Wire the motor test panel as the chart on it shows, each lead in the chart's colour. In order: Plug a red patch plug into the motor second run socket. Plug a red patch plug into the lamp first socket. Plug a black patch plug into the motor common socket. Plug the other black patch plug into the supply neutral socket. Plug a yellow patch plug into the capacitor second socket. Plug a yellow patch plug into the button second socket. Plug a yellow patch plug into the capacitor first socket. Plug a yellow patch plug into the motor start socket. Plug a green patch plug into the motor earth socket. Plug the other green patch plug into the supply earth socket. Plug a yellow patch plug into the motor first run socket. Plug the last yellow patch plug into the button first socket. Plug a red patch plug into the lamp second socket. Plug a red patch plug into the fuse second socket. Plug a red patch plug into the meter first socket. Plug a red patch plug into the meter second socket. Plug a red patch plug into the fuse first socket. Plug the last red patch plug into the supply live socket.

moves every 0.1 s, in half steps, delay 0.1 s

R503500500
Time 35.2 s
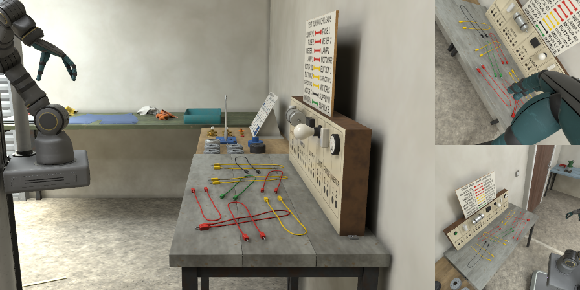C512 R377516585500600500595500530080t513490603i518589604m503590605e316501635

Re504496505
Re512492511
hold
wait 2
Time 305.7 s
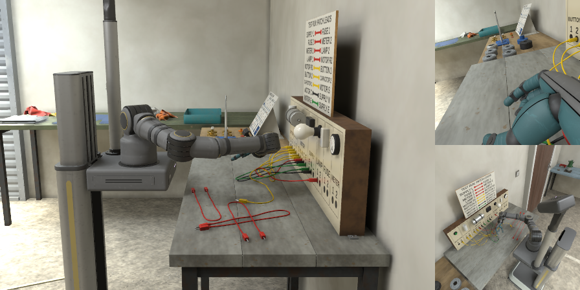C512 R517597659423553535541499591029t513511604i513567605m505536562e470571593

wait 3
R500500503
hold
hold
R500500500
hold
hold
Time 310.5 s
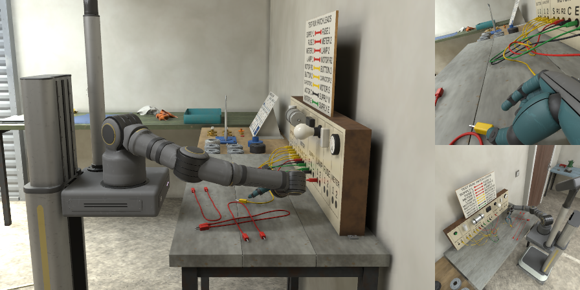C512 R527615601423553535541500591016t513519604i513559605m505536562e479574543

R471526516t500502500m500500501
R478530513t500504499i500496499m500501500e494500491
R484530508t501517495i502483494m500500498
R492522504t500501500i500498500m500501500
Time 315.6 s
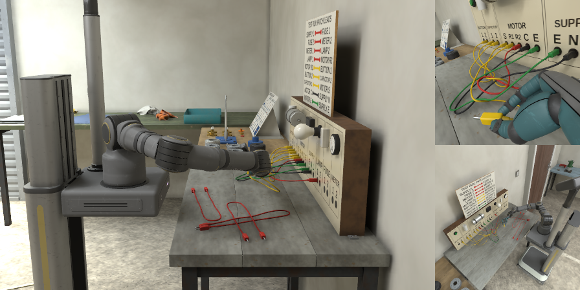C512 R531603626456553572586500551000t513528604i514548605m505534554e470563530

R525478526502556501500e502422504
R524478521500556500500
R522480517500554500500
R520478513501554498500
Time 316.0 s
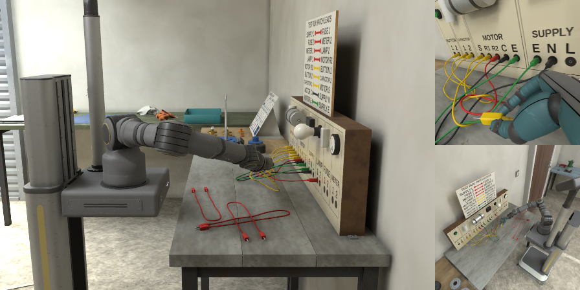C512 R536599631481553583597501522000t513528604i514548605m505534554e471549531

R517478508501554498500
R514480501500556500500e509380564
R511480496500556500500e506384572
R507482490498556499500
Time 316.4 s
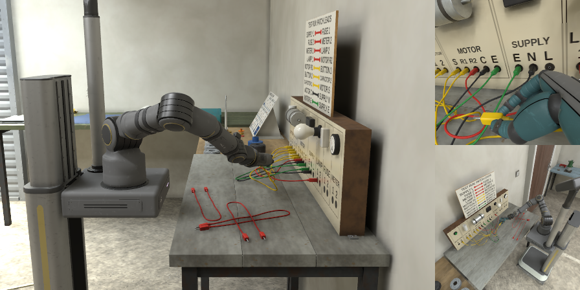C512 R539596632504553585600501495000t513528604i514548605m505534554e472532539

R505482486498556499500
R500482483498554499500
R494482481498554499500
R488482479500554500500
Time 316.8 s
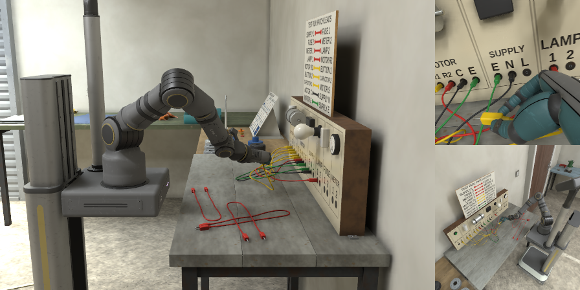C512 R540594630527553581595500468000t513528604i514548605m505534554e472520549

R484484478500556500500
R478486476500556500500
R472488477500554500500
R465490476500554500500
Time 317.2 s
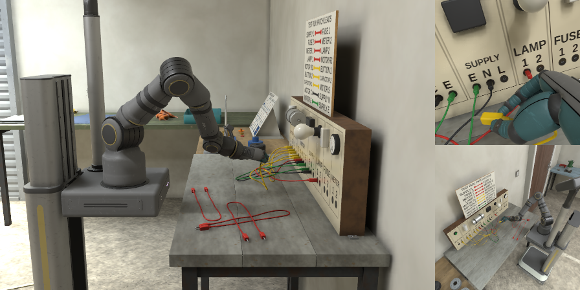C512 R538592626549552570582501442000t513528604i514548605m505534554e471514557

R458494479500554500500
R453498480499554502500
R446504479497554500500
R441506478499554502500e530520543
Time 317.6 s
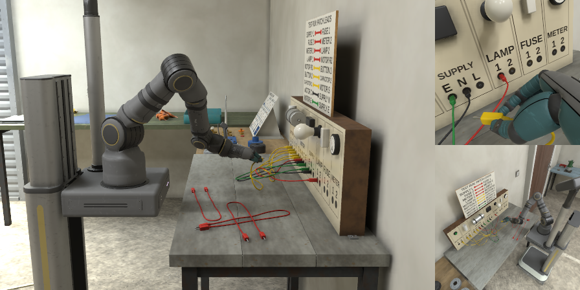C512 R532591623566552554563501422000t513528604i514548605m505534554e472513563

R434512481499554502500
R433518482500552500500
R444526495500542500500
R458532506498530499500
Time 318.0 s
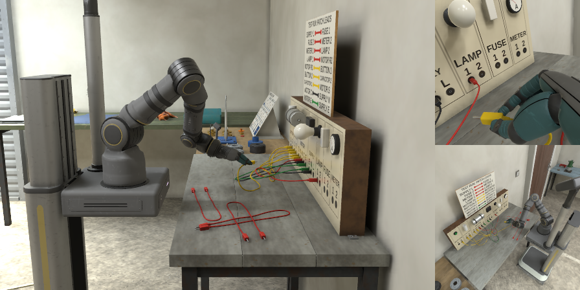C512 R523593620578553535541501409000t513528604i514548605m505534554e478517570

R476528509
hold
R495508504
hold
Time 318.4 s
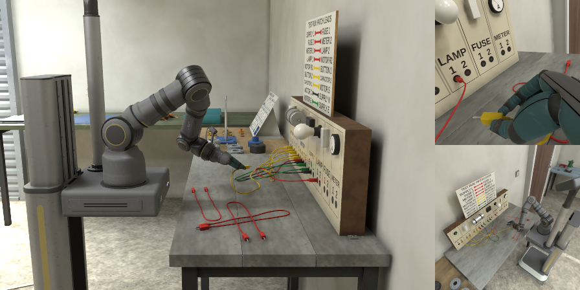C512 R520597621580553529534500406000t513528604i514548605m505534554e481521575

hold
hold
hold
R501500498 B500504500
B500512500
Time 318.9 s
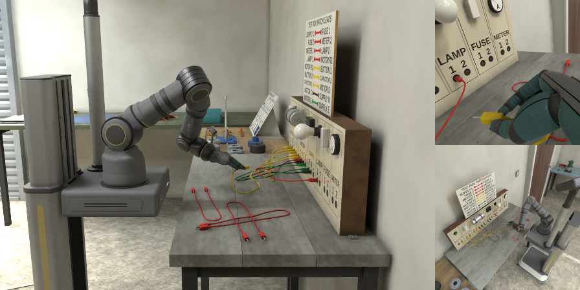C512 R520597621580553529534500406000t513528604i514548605m505534554e482521576

B500522500
B500531500
B499540500
B499548501
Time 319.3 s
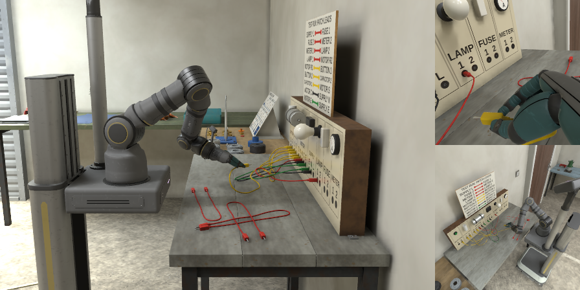C512 R520597632580553529534500406000t513528604i514548605m505534554e482521587

B499555501
B499561501
B499566500
B499571500
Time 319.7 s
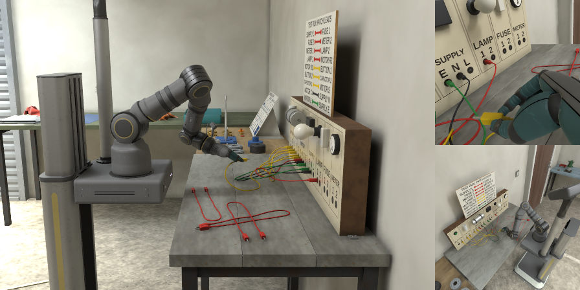C512 R520597656580553529534500406000t513528604i514548605m505534554e482521611

B499574500
B499576501
B499576501
B499576501
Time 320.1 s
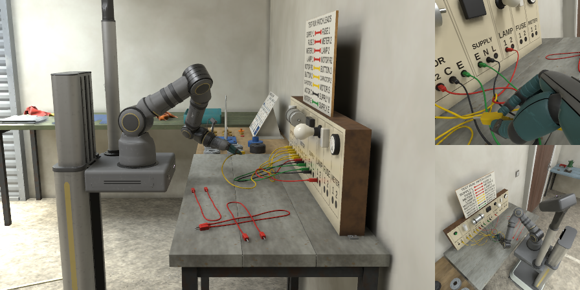C512 R520597686580553529534500406000t513528604i514548605m505534554e482521641

B499575500
B499573500
B499568500
B499563501
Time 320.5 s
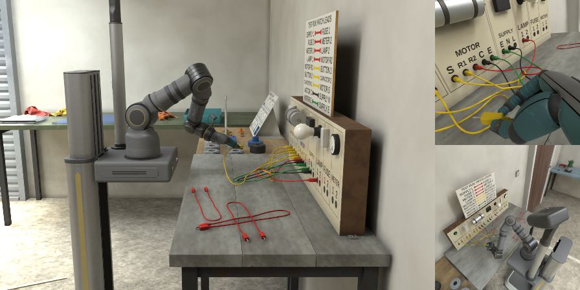C512 R520597716580553529534500406000t513528604i514548605m505534554e482521670

B500557501
B500551501
B500543500
B499535500
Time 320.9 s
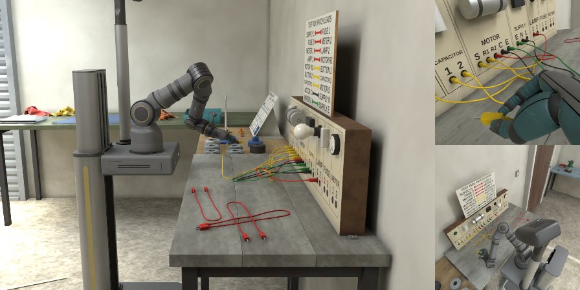C512 R520597735580553529534500406000t513528604i514548605m505534554e482521687

B499525500
B500516500
hold
hold
